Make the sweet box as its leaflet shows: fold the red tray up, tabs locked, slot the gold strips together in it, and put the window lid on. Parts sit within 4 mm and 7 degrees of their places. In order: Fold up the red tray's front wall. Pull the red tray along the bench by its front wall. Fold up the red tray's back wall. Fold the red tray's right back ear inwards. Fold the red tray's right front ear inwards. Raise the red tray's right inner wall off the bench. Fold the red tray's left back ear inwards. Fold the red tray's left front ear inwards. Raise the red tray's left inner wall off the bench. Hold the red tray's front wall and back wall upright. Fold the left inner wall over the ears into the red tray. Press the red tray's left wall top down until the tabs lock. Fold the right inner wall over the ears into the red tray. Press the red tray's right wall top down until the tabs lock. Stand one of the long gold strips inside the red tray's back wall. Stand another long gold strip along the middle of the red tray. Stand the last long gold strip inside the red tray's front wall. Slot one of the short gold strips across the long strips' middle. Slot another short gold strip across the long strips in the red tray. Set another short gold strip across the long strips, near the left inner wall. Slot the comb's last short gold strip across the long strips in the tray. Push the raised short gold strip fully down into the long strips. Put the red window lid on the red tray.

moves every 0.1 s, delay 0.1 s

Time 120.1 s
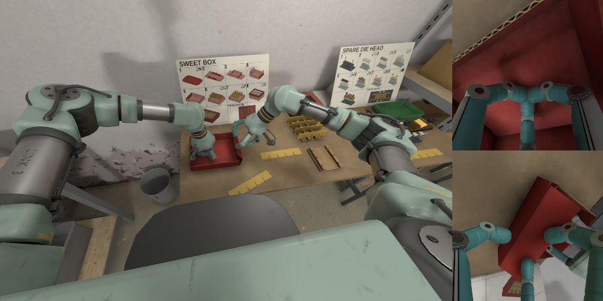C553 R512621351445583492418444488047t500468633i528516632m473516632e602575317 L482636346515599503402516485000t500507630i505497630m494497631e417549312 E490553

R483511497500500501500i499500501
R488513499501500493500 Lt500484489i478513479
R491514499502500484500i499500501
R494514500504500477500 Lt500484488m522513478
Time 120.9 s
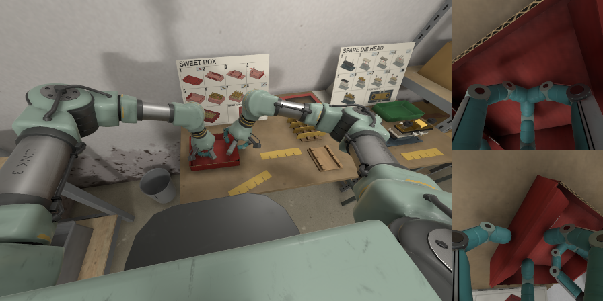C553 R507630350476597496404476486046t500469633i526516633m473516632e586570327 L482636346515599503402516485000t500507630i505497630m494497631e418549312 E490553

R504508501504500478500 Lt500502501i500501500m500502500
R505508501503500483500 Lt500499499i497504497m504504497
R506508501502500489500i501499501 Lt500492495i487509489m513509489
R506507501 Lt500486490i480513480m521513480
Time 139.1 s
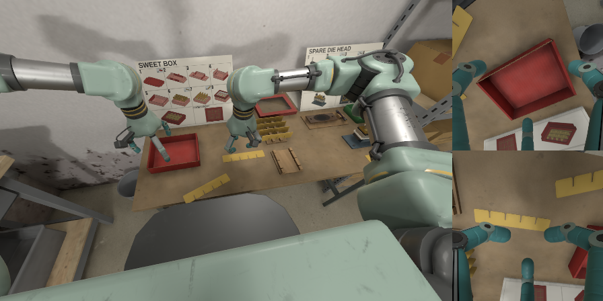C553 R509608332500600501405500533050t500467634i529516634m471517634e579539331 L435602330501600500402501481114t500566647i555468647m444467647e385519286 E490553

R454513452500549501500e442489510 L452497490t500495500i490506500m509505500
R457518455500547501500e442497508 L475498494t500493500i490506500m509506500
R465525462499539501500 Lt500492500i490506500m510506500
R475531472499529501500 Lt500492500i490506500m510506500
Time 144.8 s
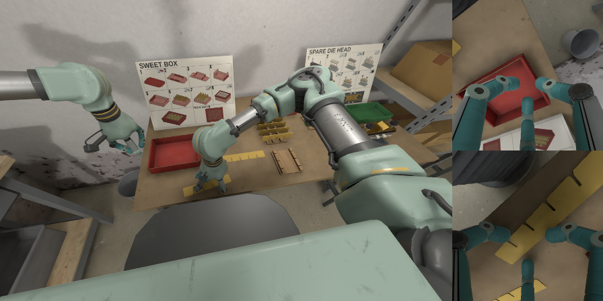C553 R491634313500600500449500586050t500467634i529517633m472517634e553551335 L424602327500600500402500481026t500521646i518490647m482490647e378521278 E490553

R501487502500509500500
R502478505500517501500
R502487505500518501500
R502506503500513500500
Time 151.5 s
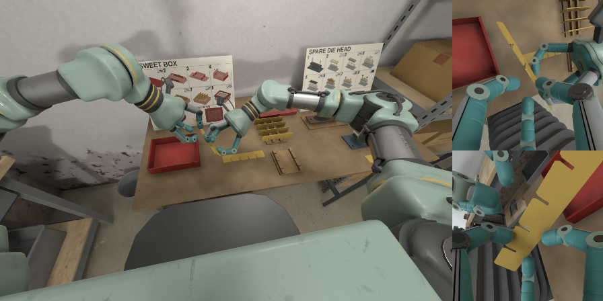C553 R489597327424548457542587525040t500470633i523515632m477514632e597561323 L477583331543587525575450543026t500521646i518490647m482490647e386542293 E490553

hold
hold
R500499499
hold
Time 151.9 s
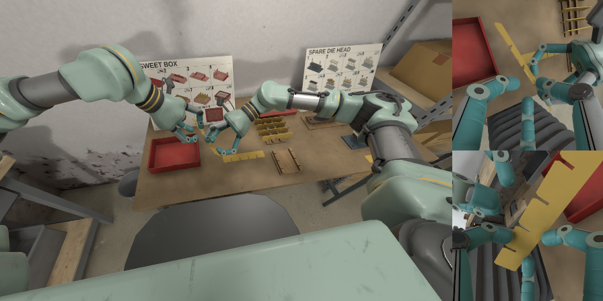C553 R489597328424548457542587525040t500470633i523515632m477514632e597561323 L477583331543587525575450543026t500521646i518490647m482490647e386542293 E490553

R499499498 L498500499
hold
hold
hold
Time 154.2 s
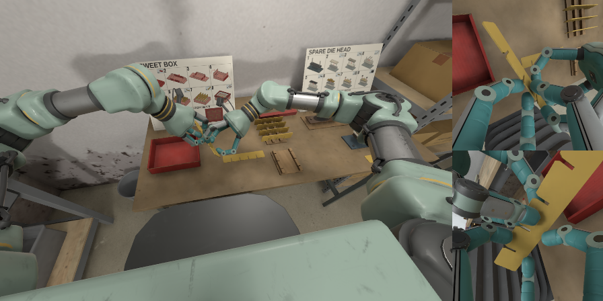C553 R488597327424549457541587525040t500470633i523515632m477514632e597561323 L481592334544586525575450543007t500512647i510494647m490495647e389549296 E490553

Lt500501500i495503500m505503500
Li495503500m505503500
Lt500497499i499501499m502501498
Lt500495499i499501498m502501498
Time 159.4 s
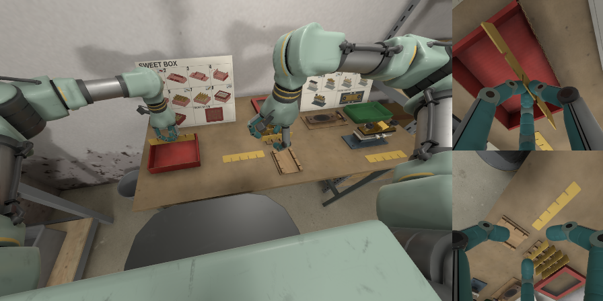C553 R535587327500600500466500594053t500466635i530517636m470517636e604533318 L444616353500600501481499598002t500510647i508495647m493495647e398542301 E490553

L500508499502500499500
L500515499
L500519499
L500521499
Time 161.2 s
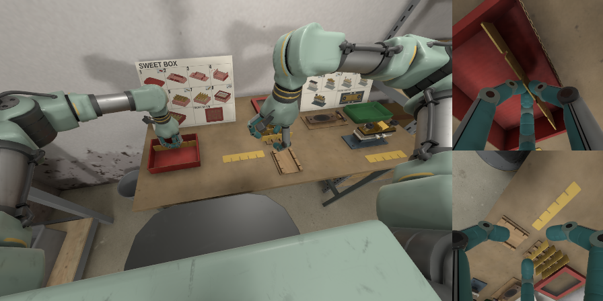C553 R535587327500600500466500594053t500466635i530517636m470517636e604533318 L444627353500600503482497598002t500510647i508495647m493495647e398549302 E490553

L500500499
hold
hold
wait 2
Lt500499500i499501500m501501500
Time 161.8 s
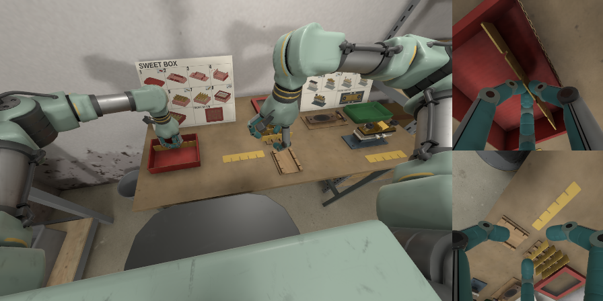C553 R535587327500600500466500594053t500466635i530517636m470517636e604533318 L444627353500600503482497598003t500511648i508495647m493495648e398549302 E490553

Lt500501500i499500500m501500500
Lt500501500i501499500m499499500
Lt500503500i503499500m497499500
Lt500504500i504498500m496498500
Lm496498500
Lt500501499m497499499
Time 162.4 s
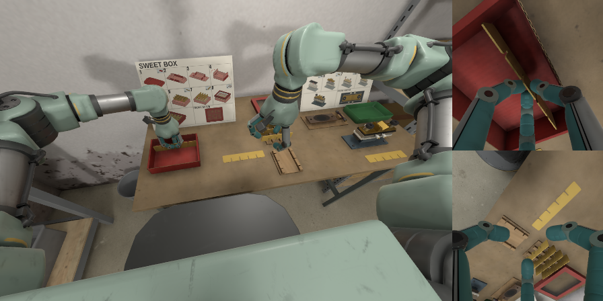C553 R535587327500600500466500594053t500466635i530517636m470517636e604533318 L444627353500600503482497598010t500514648i511493647m490493647e398549302 E490553

hold
hold
hold
hold
Lt500499500
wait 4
Lt500503500i503499499m497499500
hold
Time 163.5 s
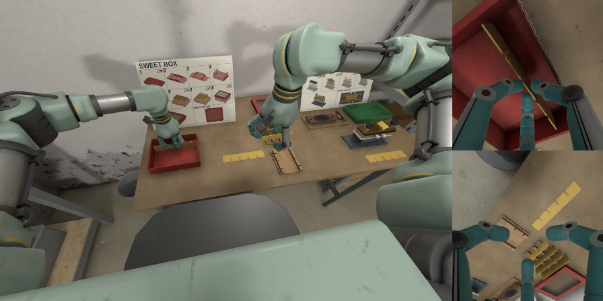C553 R535587327500600500466500594053t500466635i530517636m470517636e604533318 L444627353500600503482497598012t500514647i512492647m488493646e398549302 E490553

hold
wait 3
L500497498
L500495498
L499491498
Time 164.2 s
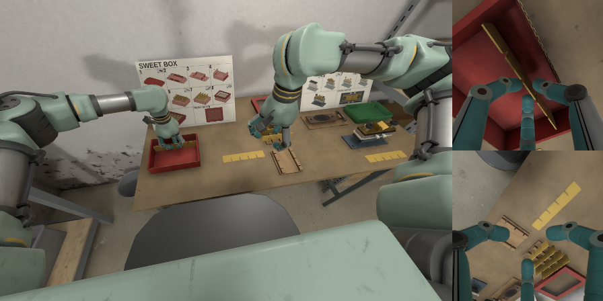C553 R535587327500600500466500594053t500466635i530517636m470517636e604533318 L444627353500600503482497598017t500517647i515492646m485492647e398549302 E490553

L499486499
L499474499
L500464499
L500468499
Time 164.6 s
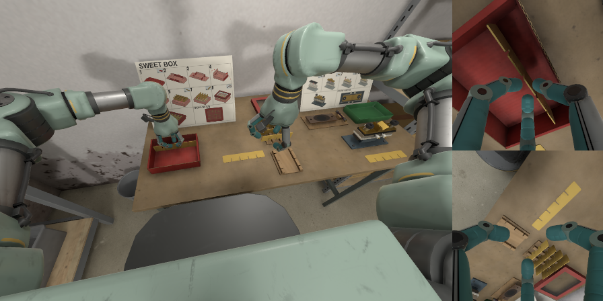C553 R535587327500600500466500594053t500466635i530517636m470517636e604533318 L444624353500600503482497598017t500517647i515492646m485492647e398547302 E490553

hold
hold
L500498499
hold
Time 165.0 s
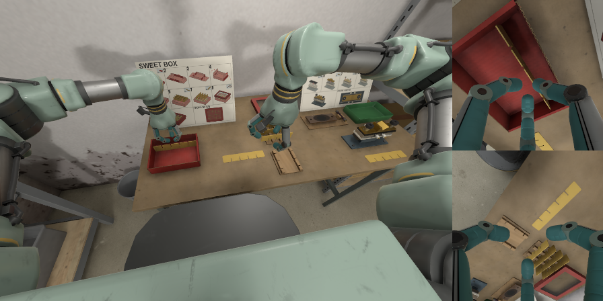C553 R535587327500600500466500594053t500466635i530517636m470517636e604533318 L444616353500600503482497598017t500517647i515492646m485492647e397542301 E490553

hold
R485514509500503500500t500501499i498499498m501499498 L499486488500498500500t500505500i504498500m496498500
R471529519500506500500e471527522 L499474476500495500500
R458544528500508500500m501500499e457535529 L497467463499492500500
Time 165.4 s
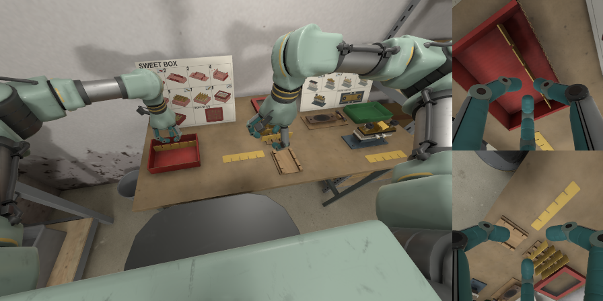C553 R532590329500600500468500595050t500467634i529516634m471516634e601535321 L444613351500600503480497598023t500520647i517490646m483490646e395540300 E490553

R454548531500509500500e456539527 L496470454499490500500
R455551531501509501500e456541523 L496474449498489500500e481471479
R459552528501508501500e458543518 L497477449498489500500
R468550522501507501500e467541512 L499482462
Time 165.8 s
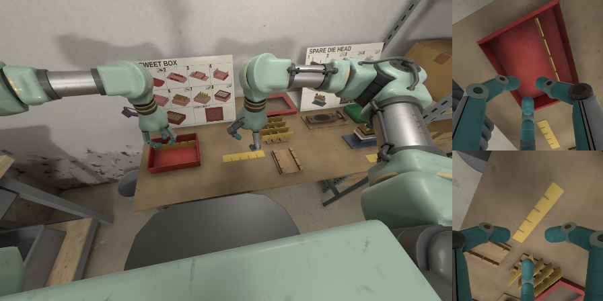C553 R518606339501600500477501597050t500467634i528516634m471517634e587547329 L443604336500600502469498595026t500521647i519490646m482490647e389529293 E490553

R477548516e474539507
R487546509501503501500e483539502
R493544505 L500498498499499500500
R497542502
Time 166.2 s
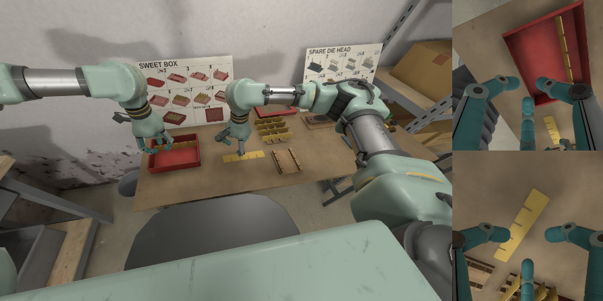C553 R511623344500600500482500598050t500467634i528516634m471517634e580560330 L443602331500600501466499594026t500521647i519490646m482490647e388527291 E490553

R499539500
R500528499
hold
R500504499
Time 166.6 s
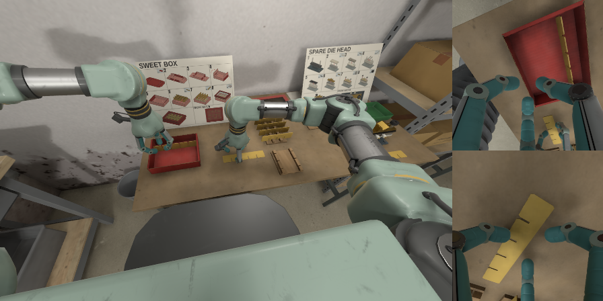C553 R511633344500600500482500598050t500467634i528516634m471517634e580568329 L443602331500600500465500594026t500521647i519490646m482490647e387527291 E490553

R500500499500500500500 L501499499
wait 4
R501498499
hold
hold
R501502498500501500500
R501506497
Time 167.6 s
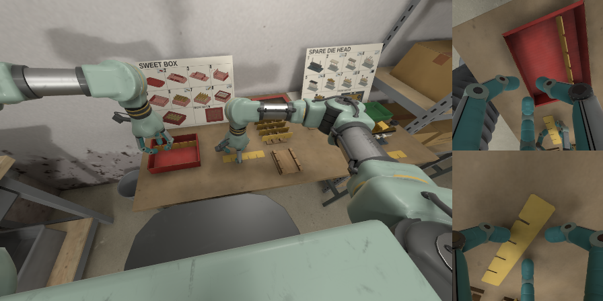C553 R511633344500600500482500598050t500467634i528516634m471517634e580568329 L443602331500600500465500594026t500521647i519490646m482490647e388527291 E490553

R501509497
R501509498
R501506498
hold
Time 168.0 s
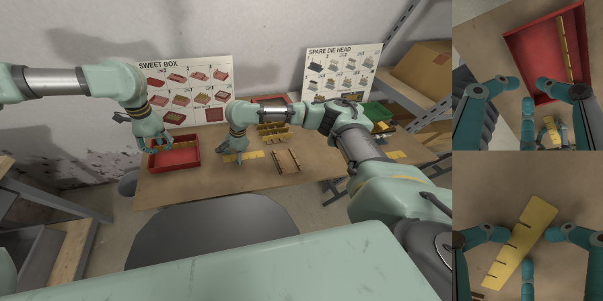C553 R511636344500600500483500598050t500467634i528516634m471517634e580570328 L443602331500600500465500594026t500521647i519490646m482490647e388527291 E490553

hold
hold
Rt500504499i496498499m505497499
hold
hold
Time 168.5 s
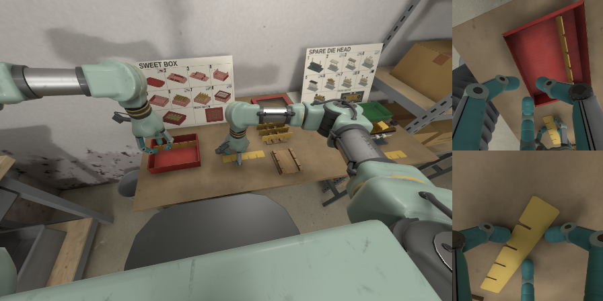C553 R512637344500600500483500598046t500469633i527515633m473516633e580570328 L443602331500600500465500594026t500521647i519490646m482490647e388527291 E490553

Rt500498501i499499499m501499499
Rt500499500i496498498m504498498
Rt500501499i495497497m505497497
Rt500502499i495497498m505497498
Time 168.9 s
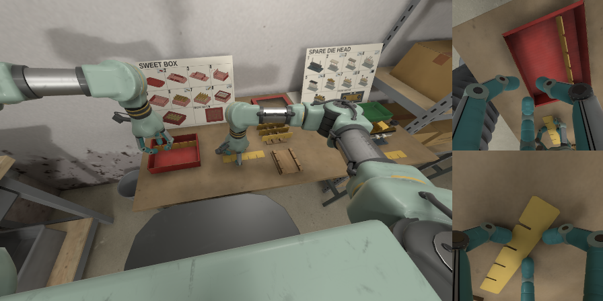C553 R512637344500600500483500598042t500469633i524514632m476514632e580570328 L443602331500600500465500594026t500521647i519490646m482490647e388527291 E490553

Rt500503499
hold
Rt500503498m503497499
R500497499
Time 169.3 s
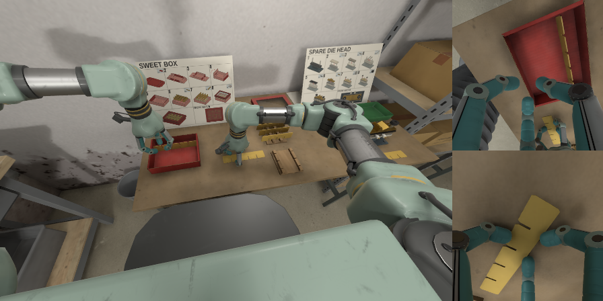C553 R512637344500600500483500598039t500469633i522513631m478514632e580570328 L443602331500600500465500594026t500521647i519490646m482490647e388527291 E490553

R500493499
R500489499
R500487499
R500481499
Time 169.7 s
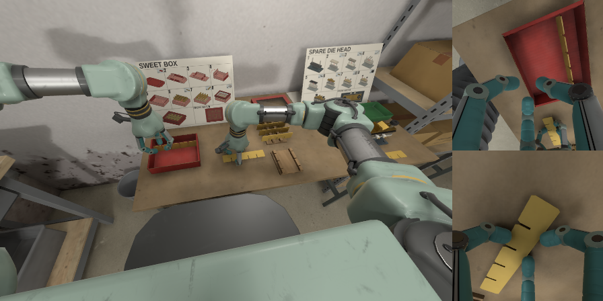C553 R511635344500600500483500598039t500469633i522513631m478514632e580569329 L443602331500600500465500594026t500521647i519490646m482490647e388527291 E490553

R500471499
R501469499
R501477499
hold
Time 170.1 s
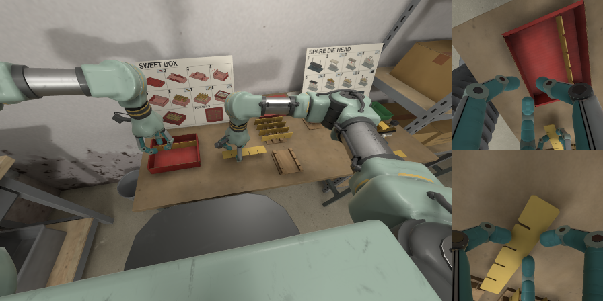C553 R511626344500600500483500598039t500469633i522513631m478514632e581562330 L443602331500600500465500594026t500521647i519490646m482490647e388527291 E490553

R500496499
hold
hold
R499476500499503502500e501490501 L505493497503511496500
R497455501497508505500 L511488495505523493500
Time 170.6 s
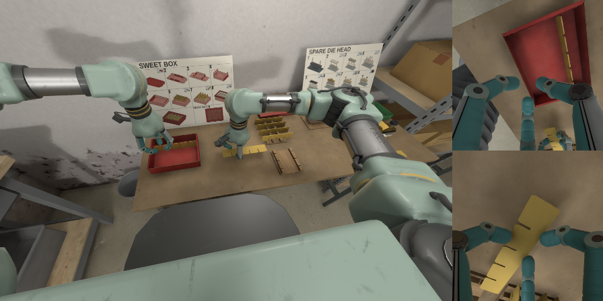C553 R511626344500600500483500598039t500469633i522513631m478514632e580561330 L443602331500600500465500594026t500521647i519490646m482490647e387527290 E490553

R492441503492516511500 L515483493508532491500
R487445503487524517500 L517482492509535491500
R484456505482530520500 L517482492510535491500
R484465507479532521500 L518482493511535491500
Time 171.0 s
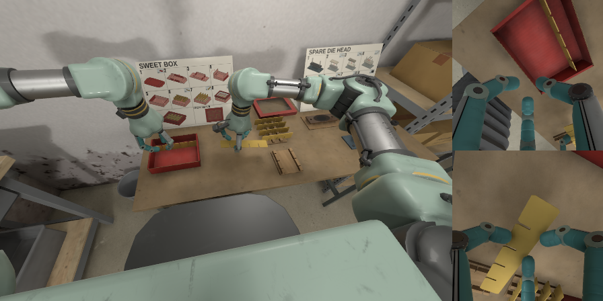C553 R508609344487599492500508600039t500469632i522513631m478514632e585553330 L448597329510599507498493600027t500521647i519490646m482490647e383531287 E490553

R483473507477532520500 L518482493512535492500
R483478507475531519500 L517481493514535492500
R483480506472530517500 L518482492515534493500
R482481506470528516500 L519482493516534493500
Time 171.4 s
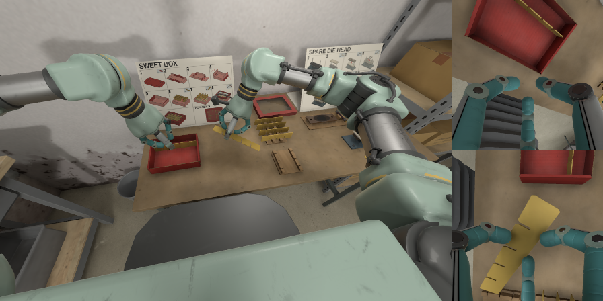C553 R502600346460589477530537588039t500469632i522513631m478514632e588554328 L454592327523596514535478591027t500521647i519490646m482490647e379535284 E490553

R481483505468527515500e498520499 L522482494517533495500
R478485504467525514500 L525482497518533495500
R472489500466523513500 L530483501518531496500
R466494496466520512500 L535485505517527496500
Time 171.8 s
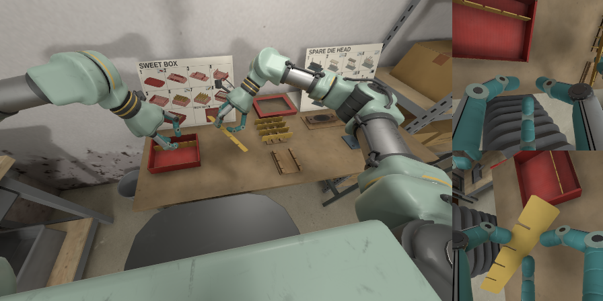C553 R495594348438569463544569557039t500469632i522513631m478514632e588560328 L462586326536591521563460566027t500521647i519490646m482490647e378540284 E490553

R461504489472515509500 L540489511513520497500
R460512485481510506500 L540493514509513498500
R470511486490505504500 L529496512
hold
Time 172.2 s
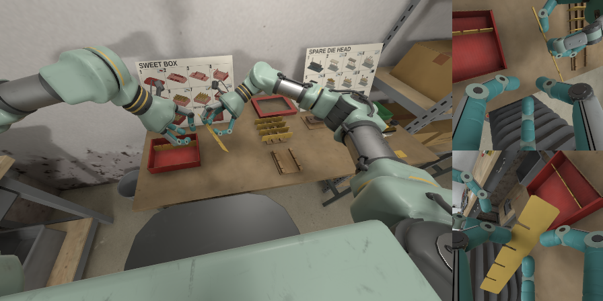C553 R482595345425551457543586526039t500469632i522513631m478514632e582568328 L474583330543587524575450544027t500521647i519490646m482490647e385542291 E490553

R495501495499501501500 L505498501
R499499497
hold
hold
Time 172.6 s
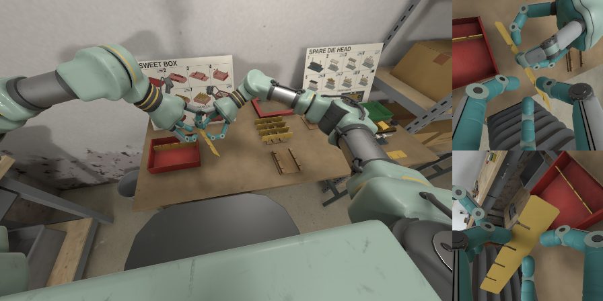C553 R479596343424549457543587523039t500469632i522513631m478514632e582569328 L476582331544586525575450543027t500521647i519490646m482490647e386542292 E490553

L504507503t500497499i497501499m503501499
L507514505501500500500t500490496i488507495m512507494
L510520506t500497499i496502499m504502499
L510520506t500491496i488507494m512507494
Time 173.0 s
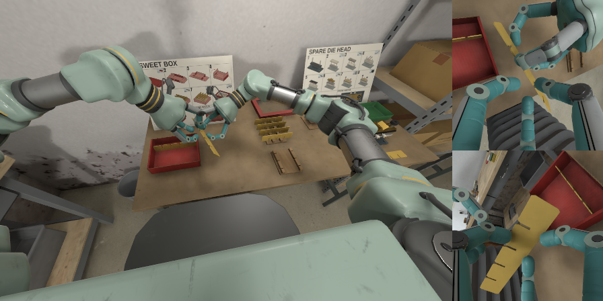C553 R479597344424549457543587523039t500469632i522513631m478514632e582569328 L478585333544586525575449543013t500515644i512493644m488493644e387545294 E490553

L509516504t500504502i505497503m495497503
L507512503
Lt500506503
hold
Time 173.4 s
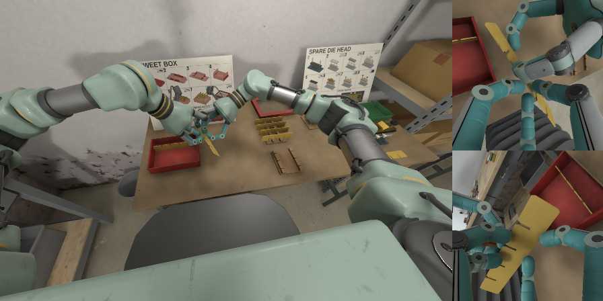C553 R479597343424549457543587523039t500469632i522513631m478514632e582569328 L480591334544586525575449543018t500518646i514492646m486492646e389549295 E490553

hold
hold
Lt500495500i496502500m504502500
hold
Lt500495500i496503500m504502500
